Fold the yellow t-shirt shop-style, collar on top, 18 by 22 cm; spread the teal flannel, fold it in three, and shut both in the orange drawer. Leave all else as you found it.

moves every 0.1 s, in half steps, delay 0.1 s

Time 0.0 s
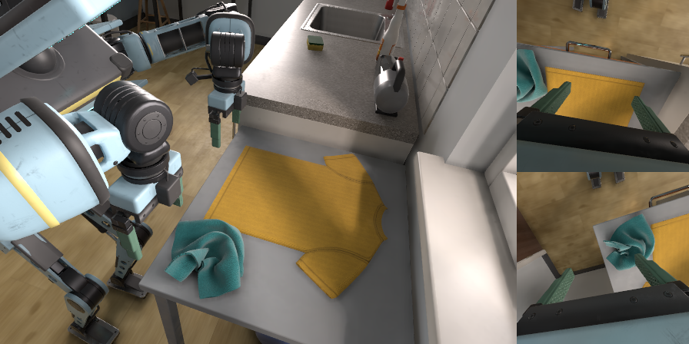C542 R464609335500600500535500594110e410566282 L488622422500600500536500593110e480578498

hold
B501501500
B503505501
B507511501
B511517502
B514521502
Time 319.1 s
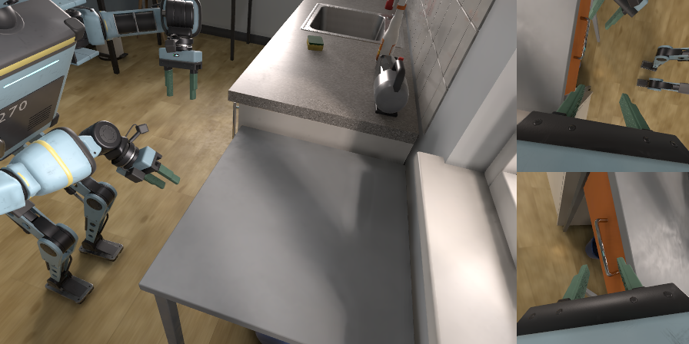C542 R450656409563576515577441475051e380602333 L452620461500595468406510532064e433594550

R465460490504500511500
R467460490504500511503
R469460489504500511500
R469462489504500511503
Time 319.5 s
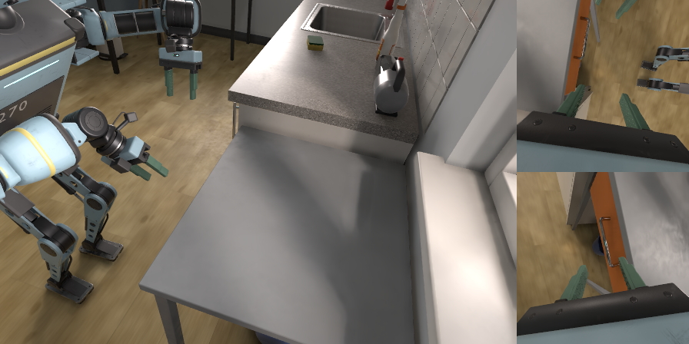C542 R442647407557581517581449473057e376596329 L452620461500595468406510532064e433594550

R469464489504500511500
R470464491503500510500
R472468490503500510500
R475468489503500510504e481478487
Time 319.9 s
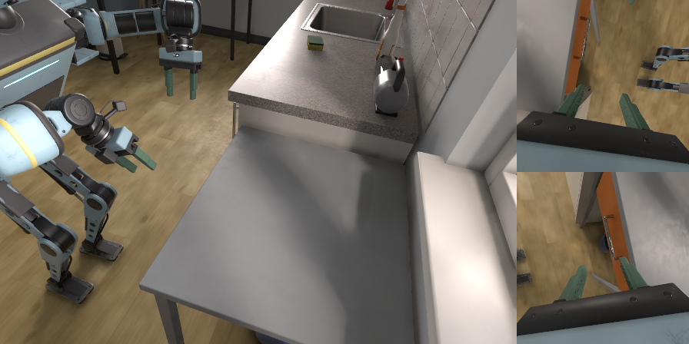C542 R435639404550584519585456472060e372591326 L452620461500595468406510532064e433594550

R476472491503500510500e481474487
R479476492502500508500e484480490
R488486496
R497494497
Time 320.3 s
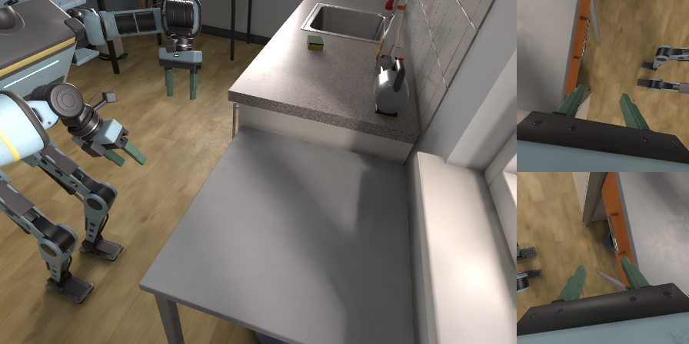C542 R431634402545587521588461471064e368586323 L452620461500595468406510532064e433594550

hold
hold
hold
hold
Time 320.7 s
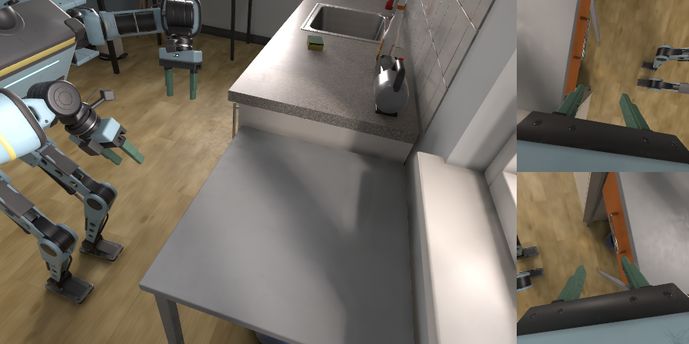C542 R430632402544587521588462471064e367586323 L452620461500595468406510532064e433594550

hold
hold
hold
hold
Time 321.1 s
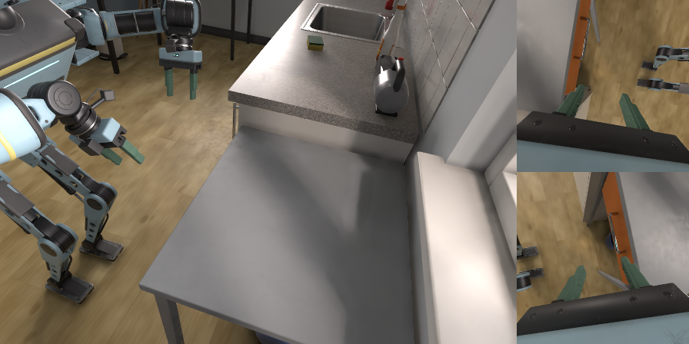C542 R430632402544587521588462471064e367586323 L452620461500595468406510532064e433594550

done
